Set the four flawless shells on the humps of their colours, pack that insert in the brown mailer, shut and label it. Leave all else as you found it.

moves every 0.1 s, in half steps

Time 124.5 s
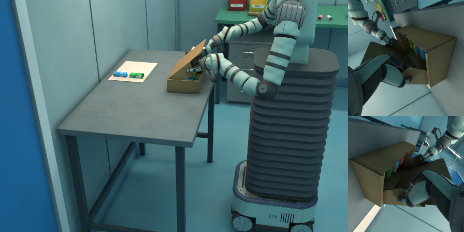C528 R530688778412543519479500402000t512523604i517533602m504533603e631659835 L518687721412543519479500402000t512466603i518456603m503455604e598675637

R511518504503500514500t504514496i499492495 L507522496503500514500e524506497
R507510503502500508500t505516495i498491495m500496498 L505514497e514502497
Rt505517495i498490494m501495497 Le504500499
hold
Lt504486494m500504499
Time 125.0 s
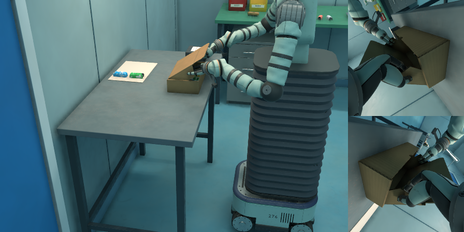C528 R531690778409537519479500402000t512523604i517533602m504534603e635663832 L519690721409537519479501402000t512465603i518455603m503454604e602676637

Rt504512497i498492496m501496498
Rt501504499i499497499m500499499
Rt500499500i500501500m500501500
Rt500499500m500501500
Rt500498500i501501501m500502500
Rt500498500i500501501m500502500
